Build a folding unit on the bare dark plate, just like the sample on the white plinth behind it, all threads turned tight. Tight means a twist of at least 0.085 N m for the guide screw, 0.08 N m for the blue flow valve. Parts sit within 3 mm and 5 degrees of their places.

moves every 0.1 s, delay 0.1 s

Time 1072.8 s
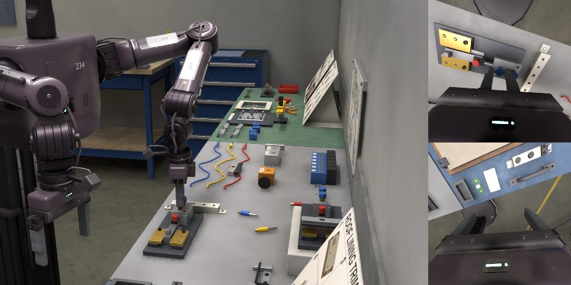C518 R428624466500600500456500410110e360524461 L476655584500600500502500600024e492545644

hold
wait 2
L499493501500499500500
L500486504500496500529
L504484513500486499500
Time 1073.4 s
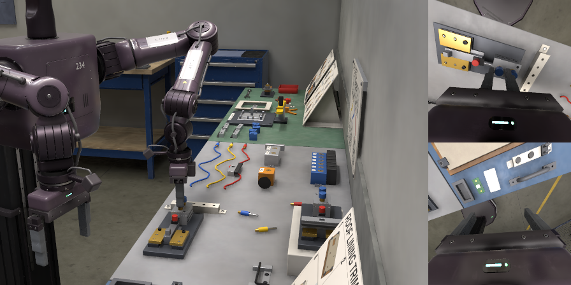C518 R428624466500600500456500410110e360524461 L476654584500600500501500600024e491544644

L508485522500475500500
L511491530500467500500e487510541
L513497534500462500500
L513500536500460500500
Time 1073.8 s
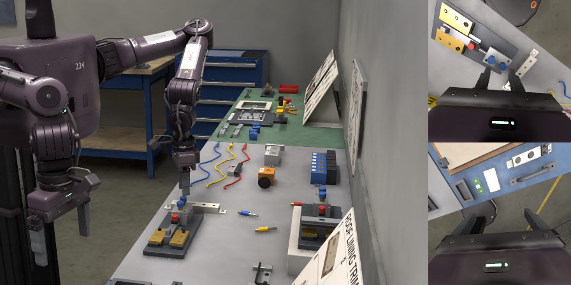C518 R428624466500600501456500410110e360524461 L480648594500600500461500592053e485546662

L514500535500460500500
L513500535500461500500
L512500534501461500500
L512500534501461500500
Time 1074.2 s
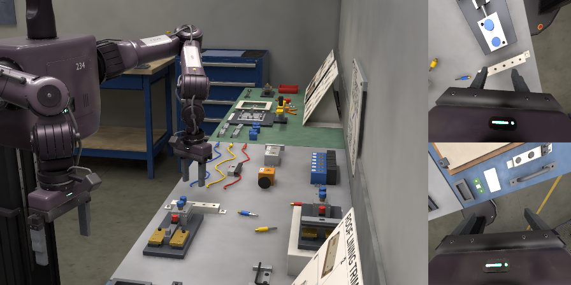C518 R428624466500600500456500410110e360524461 L486648607500600499419500559053e477550675

L513499534500460499500
L513499534500460499500
L513500534500461500500
L513500534501461500500
